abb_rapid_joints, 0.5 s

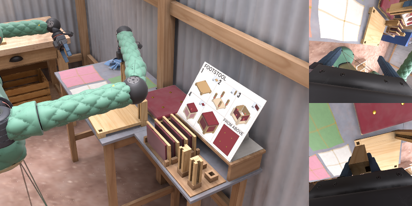R joints 94 11 -84 84 94 -97 76, 792 163 233, 0 0 -100, -5 -100 0, 40. L joints 84 94 -74 124 -54 70 -151, 550 437 251, 13 -64 -76, -1 -77 64, 110. Torso joints 590. Base. Camera 70 -1431 1103, 42 74 -53, 87 -49 1
T_ROB_R: MoveAbsJ [94.4,10.8,-84.1,83.9,93.5,-96.8,76.4], vmax, fine, tool0;
T_ROB_R: g_MoveTo 39.7;
T_ROB_L: MoveAbsJ [83.5,94.1,-74.4,124.3,-54.0,69.9,-150.9], vmax, fine, tool0;
T_ROB_L: g_MoveTo 110.0;
Set_torso [589.7];
Set_base [0.0,0.0,0.0];

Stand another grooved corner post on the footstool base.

T_ROB_R: MoveAbsJ [94.0,9.4,-84.2,82.7,93.0,-96.4,76.6], vmax, fine, tool0;
T_ROB_R: g_MoveTo 29.8;
